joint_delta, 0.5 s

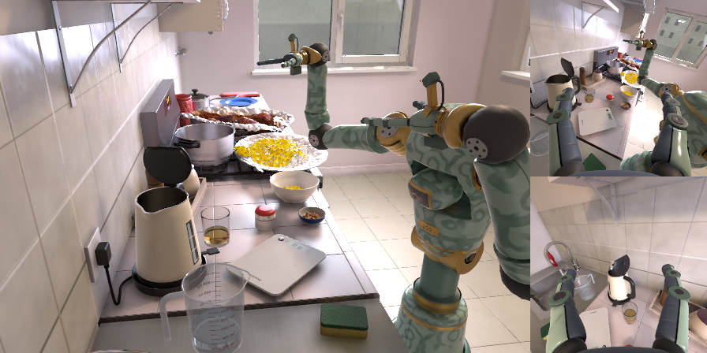R joints 34 67 49 115 -94 87 -82, 296 -390 1395, 98 19 -7, 19 -98 -4, 83, tips 0 -49 96, 0 49 97. L joints 74 35 -11 91 -53 86 -105, 368 118 1382, -7 -100 -7, -99 5 16, 83, tips 0 50 96, 0 -49 97. Torso joints 459. Camera 826 558 1531, -44 -81 -39, -88 47 -1

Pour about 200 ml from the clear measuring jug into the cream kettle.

R460493512507498483496500 L480494504497493505491500 T556
